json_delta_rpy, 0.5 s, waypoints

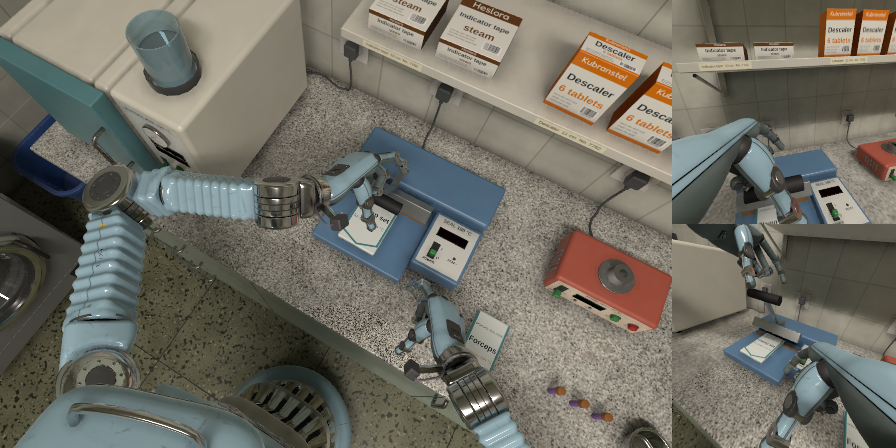R 400 -135 155, -30 41 -86, 94 26 -20, 73, tips 16 23 126, 17 156 127, 7 69 82, -10 63 72, -21 61 63. L 553 6 288, 0 -58 -82, -100 0 0, 73, tips 16 -23 126, 16 -156 128, 7 -69 81, -9 -63 72, -21 -61 63. Camera 207 -83 1015, 32 18 -93, 50 -86 0

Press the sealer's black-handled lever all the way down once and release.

{"right": {"position": {"x": 0.1, "y": -0.1, "z": -0.1}, "rotation": {"roll": -0.1, "pitch": -0.2, "yaw": -0.3}, "thumb": {"thumb_x": 0.0, "thumb_y": 0.0, "thumb_z": -0.1}, "index": {"index_x": 0.5, "index_y": 0.4, "index_z": -0.9}, "middle": {"middle_x": 0.0, "middle_y": 0.0, "middle_z": -0.1}, "ring": {"ring_x": 0.4, "ring_y": 0.2, "ring_z": -0.6}, "little": {"little_x": 0.8, "little_y": -0.7, "little_z": 0.6}}, "left": {"position": {"x": -7.4, "y": -1.4, "z": -35.7}, "rotation": {"roll": 0.3, "pitch": 0.1, "yaw": 0.3}, "grip": 0.68, "thumb": {"thumb_x": 0.0, "thumb_y": 0.1, "thumb_z": 0.0}, "index": {"index_x": -0.1, "index_y": 0.0, "index_z": 0.1}, "middle": {"middle_x": 0.0, "middle_y": -0.1, "middle_z": -0.1}, "ring": {"ring_x": -0.4, "ring_y": 0.0, "ring_z": 0.6}, "little": {"little_x": 0.7, "little_y": 0.0, "little_z": -0.3}}}
